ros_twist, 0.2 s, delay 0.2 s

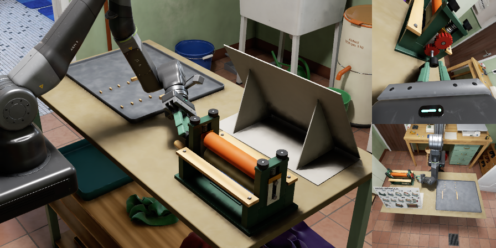R 466 -224 82, -39 -83 -40, -70 -2 71, 22. Base. Camera -288 -1275 890, 50 70 -51, 81 -59 -1

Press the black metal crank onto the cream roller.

twist: {linear: {x: 0.001, y: -0.026, z: 0.001}, angular: {x: 0.00, y: 0.00, z: 0.00}}
gripper: {position: 0.001}
cmd_vel: {linear: {x: 0.000, y: 0.000}, angular: {z: 0.00}}
